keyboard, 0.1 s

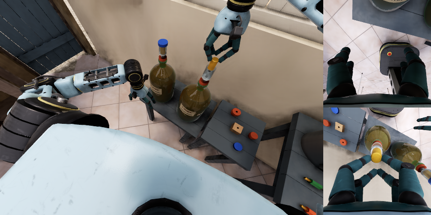R 193 261 343, 2 100 -1, -98 2 22, 20, tips 19 -20 131, 19 17 131, -19 6 130, -19 -6 130. L -110 533 314, 0 100 0, 91 0 -42, 112, tips 19 66 131, 19 -66 131, -19 -66 131, -19 66 131. Base. Camera 652, 0 89 45, 100 0 0

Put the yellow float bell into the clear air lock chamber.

R> f5 x15 thumb 0 -1 0 index 0 1 1
